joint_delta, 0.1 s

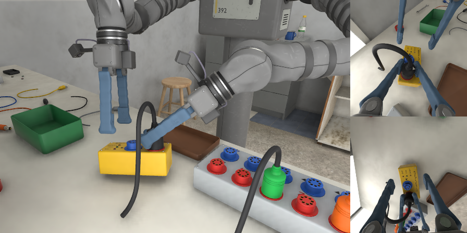R joints 69 2 -54 53 85 -106 -44, 710 0 117, 21 16 -97, -86 -43 -26, 86. L joints 61 39 -73 86 88 -40 160, 691 79 95, 50 -62 -61, -86 -44 -26, 27. Camera 1043 392 364, -74 -52 -43, -58 82 0

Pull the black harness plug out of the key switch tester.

R500500500501500500500500 L500501501501500500500491
